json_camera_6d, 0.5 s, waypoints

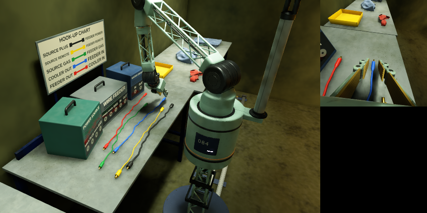R 21 -102 1922, 26 29 92, 91 25 -34, 38. Base. Camera 1006, 4 -85 -53
{"arm": {"position": [0.021, -0.102, 1.922], "rotation": [0.329, -0.924, 0.194, 0.906, 0.252, -0.339], "gripper": 0.038}, "base": [0.000, 0.000, 0.000]}

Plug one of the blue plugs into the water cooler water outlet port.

{"arm": {"position": [0.023, -0.062, 1.955], "rotation": [0.330, -0.924, 0.194, 0.907, 0.253, -0.336], "gripper": 0.038}, "base": [0.000, 0.000, 0.000]}
